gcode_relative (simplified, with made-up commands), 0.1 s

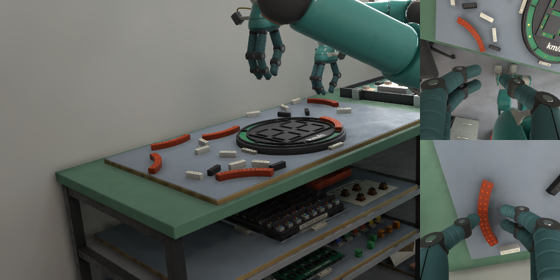R 647 -394 69, 1 7 -100, 29 95 7, 28, tips 0 -23 145, 12 22 147, -12 22 147. L 451 236 251, 0 0 -100, 0 -100 0, 24, tips 0 21 145, 12 -20 146, -12 -20 146. Base. Camera -251 1291 463, 62 -74 -27, -78 -62 -9

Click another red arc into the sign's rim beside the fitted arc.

T1 G91 G1 X3.1 Y-3.6 Z-2.7 A0.0 B0.0 C0.3 S28.0
T2 G91 G1 X0.0 Y0.0 Z0.0 A0.0 B0.0 C0.0 S23.4
